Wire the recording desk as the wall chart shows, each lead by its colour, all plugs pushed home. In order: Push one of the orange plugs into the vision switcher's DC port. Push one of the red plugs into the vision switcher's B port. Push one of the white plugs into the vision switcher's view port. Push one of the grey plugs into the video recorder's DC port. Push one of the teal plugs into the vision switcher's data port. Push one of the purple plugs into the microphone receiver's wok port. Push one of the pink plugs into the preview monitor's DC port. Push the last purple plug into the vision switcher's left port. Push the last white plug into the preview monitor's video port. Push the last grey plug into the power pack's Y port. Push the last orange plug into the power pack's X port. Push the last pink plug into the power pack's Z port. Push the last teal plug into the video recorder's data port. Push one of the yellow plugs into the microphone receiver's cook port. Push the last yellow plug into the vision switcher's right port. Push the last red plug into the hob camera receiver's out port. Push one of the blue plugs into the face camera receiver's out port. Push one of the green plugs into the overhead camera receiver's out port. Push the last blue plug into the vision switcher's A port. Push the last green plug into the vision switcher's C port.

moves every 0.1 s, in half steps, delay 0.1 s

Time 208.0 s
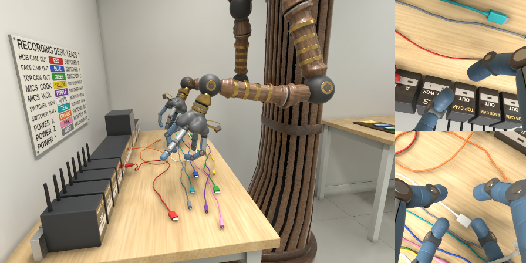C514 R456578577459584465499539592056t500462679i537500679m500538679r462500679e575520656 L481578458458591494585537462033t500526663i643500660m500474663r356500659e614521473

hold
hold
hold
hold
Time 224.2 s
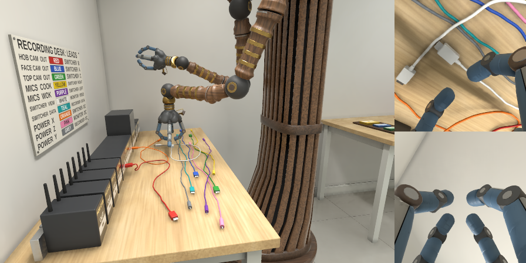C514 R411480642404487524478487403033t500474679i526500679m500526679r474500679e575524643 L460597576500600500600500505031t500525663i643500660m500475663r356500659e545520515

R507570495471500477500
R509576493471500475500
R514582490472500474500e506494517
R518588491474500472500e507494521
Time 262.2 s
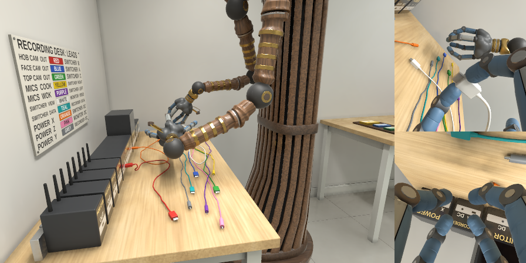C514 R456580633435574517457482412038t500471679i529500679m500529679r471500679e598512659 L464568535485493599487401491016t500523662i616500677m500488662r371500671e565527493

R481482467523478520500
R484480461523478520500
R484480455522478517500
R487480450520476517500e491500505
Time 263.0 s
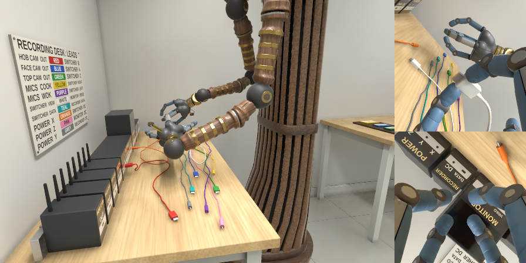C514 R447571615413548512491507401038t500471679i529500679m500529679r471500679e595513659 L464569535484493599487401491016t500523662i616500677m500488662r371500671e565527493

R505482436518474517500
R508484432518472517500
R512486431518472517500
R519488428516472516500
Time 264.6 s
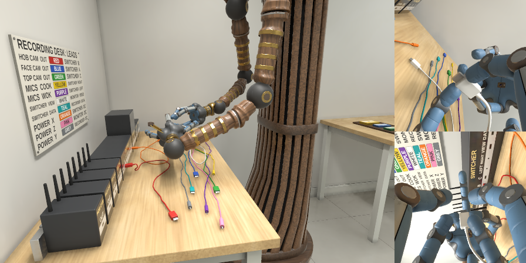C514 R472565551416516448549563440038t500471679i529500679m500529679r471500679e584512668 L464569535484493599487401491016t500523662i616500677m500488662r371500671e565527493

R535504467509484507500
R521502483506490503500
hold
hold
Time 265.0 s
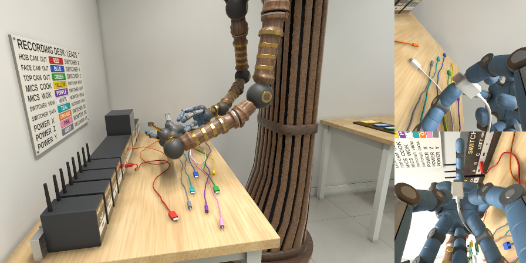C514 R480566543423516438553569451038t500471679i529500679m500529679r471500679e580512669 L464569535484493599487401491016t500523662i616500677m500488662r371500671e565527493

hold
R491498493 L502500500505500497500
R480496485498502500500 L502500500509500493500
R473496480 L502500498507500495500
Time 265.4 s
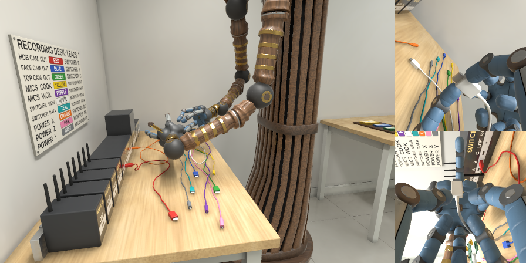C514 R479566542423516438553569451038t500471679i529500679m500529679r471500679e580512669 L465569535484492598486401490016t500523662i616500677m500488662r371500671e564527493

R469496477500504502500
R473498480
R478502483t500502500i498500500m500498500r502500500 L502498500
R482504485t500504498i495500498m500495498r505500498
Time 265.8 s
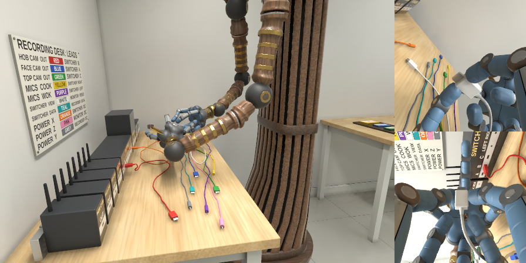C514 R473565538422515440552569450038t500471679i529500679m500529679r471500679e579516662 L464569535484489598484402487016t500523662i616500677m500488662r371500671e564527493

R484502484t500502500i498500500m500498500r502500500
R491500491
R498500498t500499501
hold
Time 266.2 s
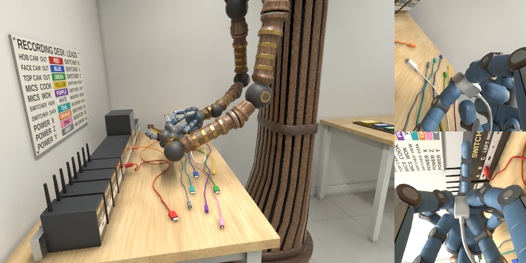C514 R469566535422515440552569450034t500474679i527500679m500527679r474500679e577518659 L464569535484489598484402487016t500523662i616500677m500488662r371500671e563527493

hold
hold
L502498500
L502498502
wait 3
R504498501
R504498503t500503500i497501500m500497500r503500500
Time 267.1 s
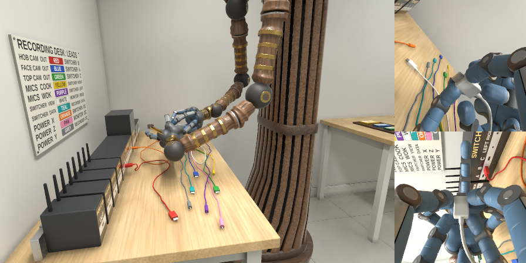C514 R469566535422515440552569450034t500473679i527499679m500527679r473500679e577518659 L464569535484489598484402487016t500523662i616500677m500488662r371500671e564527493

Rt500509500i491501500m500491500r505500500
Rt500505500i489500500m500495500r506500500
Rt500506500i493500499m500494500r506500500
Rt500501499i493501498m500499499r506500499
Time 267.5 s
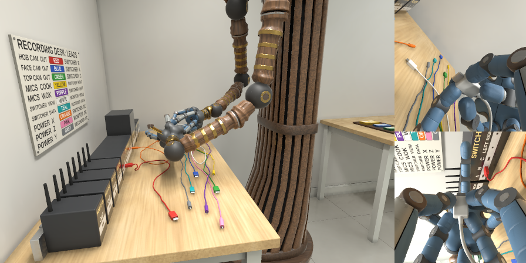C514 R469566535422515440552569450023t500479679i523499681m500522680r478500679e578518659 L464569535484489598484402487016t500523662i616500677m500488662r371500671e564527493

Rt500503499i492502497m500494498r504500498
Rt500507497i487502494m500489495r509500495
hold
Lt500494496m501508495
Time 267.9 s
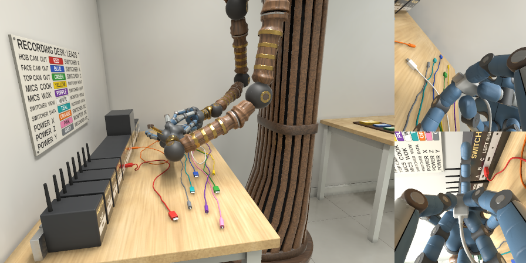C514 R469566535421515440552569450020t500481679i521498681m500520679r480500679e578518659 L464569535484489598484402487016t500523662i616500677m500488662r371500671e564527493

hold
hold
hold
hold
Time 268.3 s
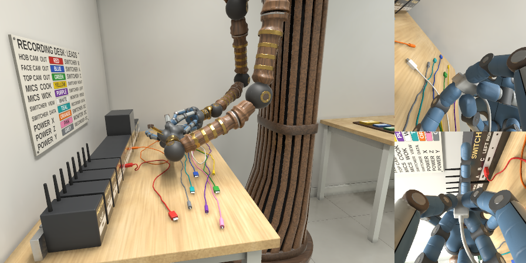C514 R469566536421515440552569450019t500481679i519497680m499520679r481500678e578518659 L465569535484489598484402487016t500523662i616500677m500488662r371500671e564527493

hold
R504500499
R504500503
R501498504
R501498504
L502498500
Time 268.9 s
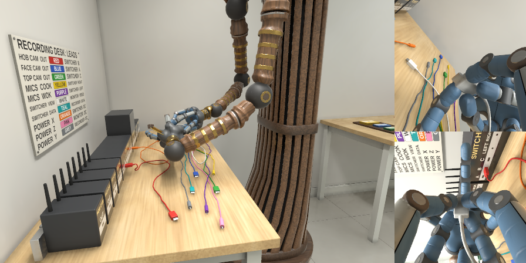C514 R469566536421515440552569450019t500482679i518497679m499520679r481500678e578518659 L465569535484489598484402487016t500523662i616500677m500488662r371500671e564527493

hold
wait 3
R504500503
hold
hold
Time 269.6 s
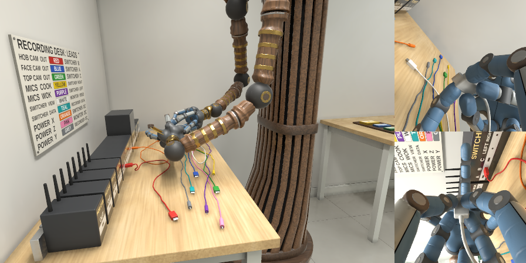C514 R469566536422515440552569450018t500482679i517497679m499520679r481501678e577517660 L465569535484489598484402487016t500523662i616500677m500488662r371500671e564527493

hold
Lt500497498m500505497
Lt500501500m500501500
Lm500499500
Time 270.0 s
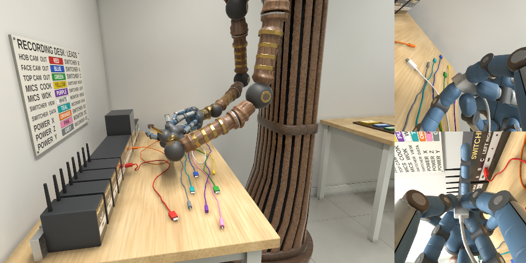C514 R469566536422515440552569450018t500482679i517497679m499520679r481501678e577517660 L465569535484489598484402487017t500523662i616500677m500487663r371500671e564527493

Lt500502500m500498500
Lt500502499m500498499
Lt500503500m500498499
Lt500505500i512500494m500489499r493500495
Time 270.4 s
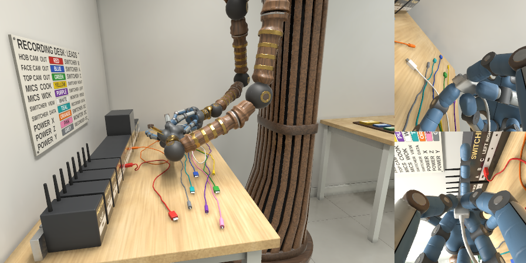C514 R469566536422515440552569450018t500482679i517497679m499519679r481501678e577517660 L465569535484489598484402487022t500526662i616500677m500485663r371500671e564527493

Lt500503501i517500491m500487500r489500491
Lt500501500i517500490m500491500
Lt500498500i516500489r491500493
Lt500497500i514500490r492500493
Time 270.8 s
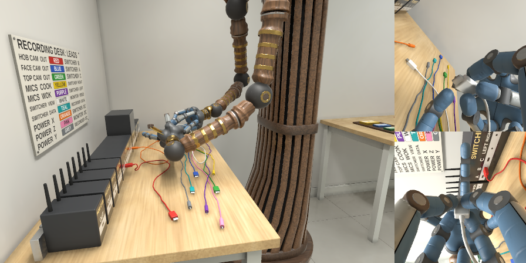C514 R469566536422515440552569450017t500482679i517498679m498519679r482501678e577517660 L465569535484489598484402487036t500529663i633500668m500473662r365500667e564527493

Li510500492r492500493
L503500490t500495500i506500495m500504500r493500493
L506502477t500495500
R496500499504500503500 L504504458500498500500m500504500
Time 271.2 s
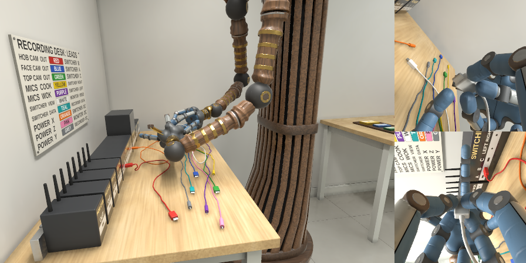C514 R469566537422515440552569450017t500482679i517498679m498519679r482501678e577517660 L465569534484489598484402487030t500525663i645500658m500475662r361500663e564527493

R486504498511502508500 L498506443495494503500t500499499i499500501m500503499r495500495
R474508498520504513500 L485508439488490510500t500499500i500499500m500501500r494500495
R466512497528506518500 L468508445482486515500t500499499i499500501m500502499r495500495
R462514496530508519500 L459508447479482519500t500497499i496500504m500504498r499500499
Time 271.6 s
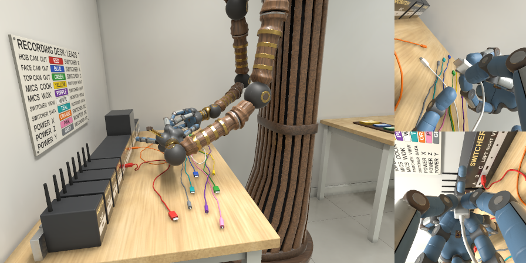C514 R465568536419515443545578457017t500482679i517498679m498519679r482501678e578519656 L462571522479494598490401491024t500522662i646500658m500478662r358500661e562527491

R462516496532508517500 L461506448477480521500t500500501i500500499m500500501r497500497
R464514499534506517500 L463506448474482522500i501500499
R466514499534506515500e492514460 L468504447472484522500i503500497
R466516499534506513500 L471502447473486520500
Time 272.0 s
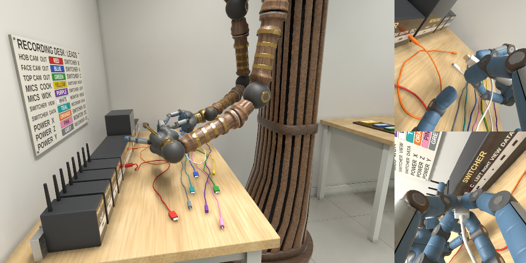C514 R456571536414517451532592476017t500482679i517498679m498519679r482501678e579522647 L453573510466506594506401509023t500521663i645500658m500479663r355500658e561527490

R466518499534506513500 L477502448471488520500
R466516499534506513500 L483502451471492520500
R467518501535506509500 L489500452471494520500
R470518500535506507500 L493498454469498520500
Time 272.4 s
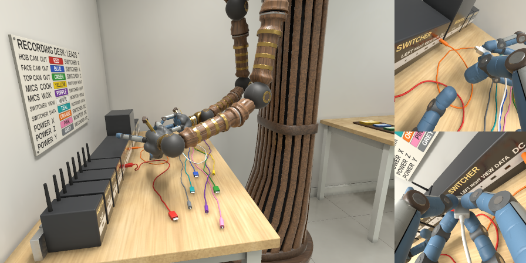C514 R448575536411520460521598500017t500482679i517498679m498519679r482501678e576525638 L448574498457520588520407531023t500521663i646500657m500479663r354500658e561527489

R472518500537506508500 L498498459467502519500
R474518498537504508500 L504498462469504520500
R474518498536502505500 L507500465469506518500
R476520498538502504500 L511500467467508515500
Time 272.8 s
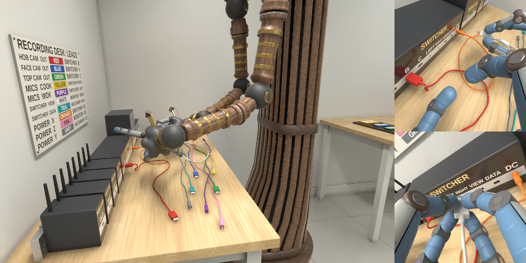C514 R441580536408524469516595527017t500482679i517498679m498519679r482501678e572526631 L447575489454534582534421551023t500522663i646500657m500478663r354500658e563527489

R476520498538502502500 L514498472468510513500
R478520499536502499500 L520498473470512514500
R480518499536500499500 L522498473470514514500
R480520497539500498500 L524500473468516511500
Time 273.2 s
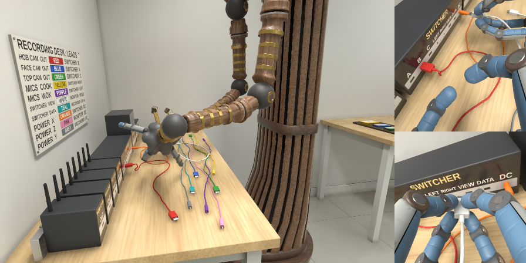C514 R435585535407531479515582555017t500482679i517498679m498519679r482501678e566528623 L451576481457550575548442566023t500522663i646500657m500478663r354500658e565527489

R482522497539498498500 L526502474468518509500
R479524495531498497500 L528502474469518507500
R468530495519498497500 L530502472471518506500
R466528497510500498500 L531502470471520506500
